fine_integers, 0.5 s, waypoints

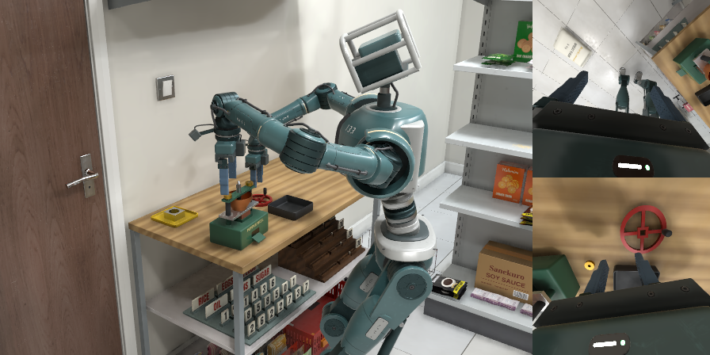R 450 -398 108, 0 -1 -100, -28 -96 1, 47. L 442 238 354, 0 0 -100, 0 -100 0, 110. Base. Camera 181 1635 904, 11 -93 -35, -99 -11 0
45048,-39833,10794,31033,-4387,-43,4718,44185,23751,35376,-31405,9,7,11000,0,0,0

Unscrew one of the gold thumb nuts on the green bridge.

45214,-29262,18831,26094,-17356,18,4717,44188,23755,35380,-31409,10,3,11000,2,-5,-1
